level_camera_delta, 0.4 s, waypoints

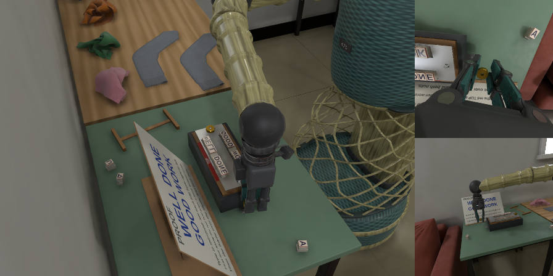R 91 733 538, 0 100 -1, 16 -1 -99, 24. Camera 822, -2 70 71, 100 2 0

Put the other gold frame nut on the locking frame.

R485479567501501500476
